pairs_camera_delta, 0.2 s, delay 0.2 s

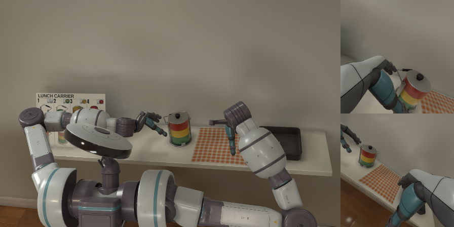R 276 118 1630, 12 81 57, 15 -58 80, 119, tips 21 -14 152, 30 130 154, 6 130 155. L -48 63 1924, 81 35 48, 25 53 -81, 119, tips 21 13 152, 30 -129 153, 6 -130 154. Base. Camera 1270, -12 -82 -57

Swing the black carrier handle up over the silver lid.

R: position x=+0 y=+1 z=+0 rotation rx=-0.1 ry=+0.0 rz=+0.0 | L: position x=-5 y=+13 z=+2 rotation rx=-0.1 ry=+0.4 rz=-0.7 thumb thumb_x=+0 thumb_y=+0 thumb_z=+0 index index_x=+0 index_y=+0 index_z=+0 middle middle_x=+0 middle_y=+0 middle_z=+0 | base forward=+0 left=+0 turn_left=+0.0
